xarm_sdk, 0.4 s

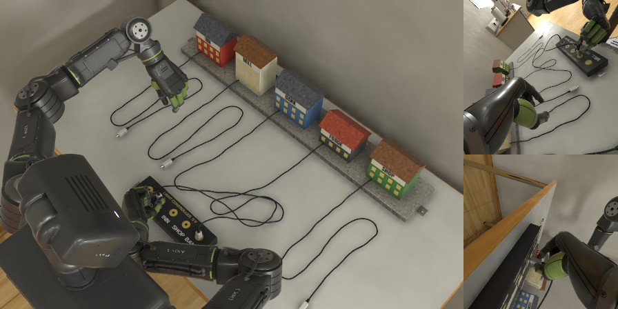R 316 211 61, 90 6 -42, -6 100 0, 1, tips 14 36 124, 16 58 125, 6 45 63, -10 43 56, -22 42 51. L 503 357 142, 3 0 -100, 0 100 0, 10, tips 15 -29 124, 15 -65 126, 6 -43 74, -10 -40 66, -22 -39 60. Base. Camera -65 -450 1337, 39 40 -83, 70 -71 -1
right.set_servo_cartesian([315.5, 211.0, 61.4, -179.4, 65.0, -175.9])
right.set_gripper_position(9)
right.move_thumb(14.4, 35.7, 124.2)
right.move_index(15.7, 58.3, 125.3)
right.move_middle(6.5, 45.3, 63.1)
right.move_ring(-10.4, 43.2, 55.7)
right.move_little(-22.0, 41.9, 51.0)
left.set_servo_cartesian([502.6, 357.5, 142.2, -179.9, 1.8, -179.9])
left.set_gripper_position(92)
left.move_thumb(14.9, -28.6, 124.2)
left.move_index(15.1, -64.7, 125.6)
left.move_middle(6.0, -43.4, 74.2)
left.move_ring(-9.8, -39.9, 66.3)
left.move_little(-21.6, -39.1, 59.6)
base.move(0.0, 0.0, 0.0)

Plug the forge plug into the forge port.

right.set_servo_cartesian([315.2, 209.8, 56.7, -179.2, 64.9, -175.7])
right.set_gripper_position(0)
right.move_thumb(16.0, 49.2, 119.3)
right.move_index(17.7, 44.6, 120.3)
right.move_middle(6.4, 44.8, 63.2)
right.move_ring(-10.2, 42.7, 55.8)
right.move_little(-21.4, 41.2, 51.2)
left.set_servo_cartesian([502.7, 357.4, 141.6, -180.0, 1.8, -180.0])
left.set_gripper_position(93)
left.move_thumb(14.8, -28.5, 124.2)
left.move_index(14.8, -65.4, 125.7)
left.move_middle(5.9, -43.3, 74.2)
left.move_ring(-9.8, -39.9, 66.4)
left.move_little(-21.4, -39.1, 59.7)
base.move(0.0, -0.1, 0.0)
